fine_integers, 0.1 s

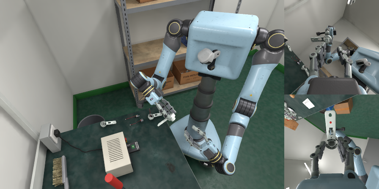R 485 -93 295, 19 80 -56, -90 -9 -43, 39. L 498 11 251, -17 -83 53, -52 53 67, 35. Camera 967 66 942, -60 -38 -70, -47 88 -8
48528,-9311,29473,-17865,12911,4485,3908,49834,1052,25123,9290,-4272,4174,3540

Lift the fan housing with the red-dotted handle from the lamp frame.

48354,-6578,29136,-18115,12112,4412,2955,49892,308,24630,9293,-3956,3772,3541
